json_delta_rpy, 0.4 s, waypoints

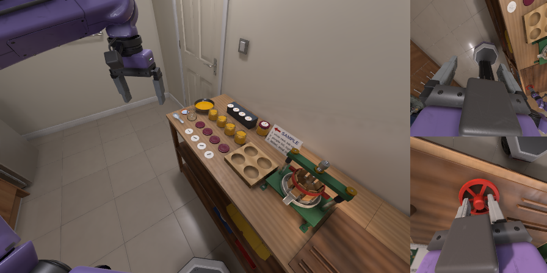R -21 -555 33, 0 0 -100, 40 92 0, 42. L 493 228 483, 0 0 -100, 0 -100 0, 94. Base. Camera 130 8 710, 70 8 -71, 11 -99 0

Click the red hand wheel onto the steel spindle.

{"right": {"position": {"x": 0.2, "y": 0.5, "z": 0.0}, "grip": 0.16}, "left": {"position": {"x": 0.4, "y": 0.3, "z": -0.4}}}
